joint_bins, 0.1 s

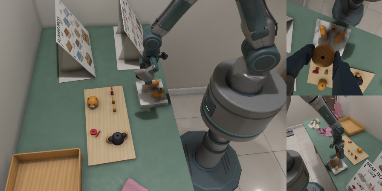R joints 5 27 123 -1 30 -11, 468 -44 146, -1 -1 -100, -11 99 -1, 55. Torso joints 249. Base. Camera 585 723 970, -8 -63 -77, -100 6 5

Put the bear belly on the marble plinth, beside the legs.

128 128 129 127 126 129 130 128 128 128 128
